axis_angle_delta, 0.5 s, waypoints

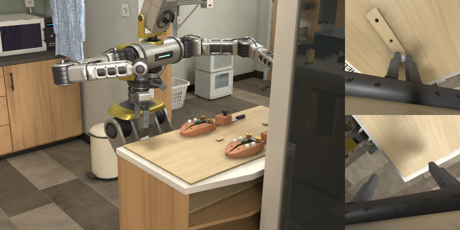R 307 -337 109, 0 0 -100, 87 -49 0, 106. L 568 259 33, 0 0 -100, -59 81 0, 14. Base. Camera 1502 -1495 712, -63 70 -33, 74 67 1

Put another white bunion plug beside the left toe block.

right position: 0.0 0.0 0.0
left position: -0.8 -1.9 5.2; rotation: 0.09 0.01 -1.00 2.7; gripper: 0.0
base: 0.0 0.0 0.0
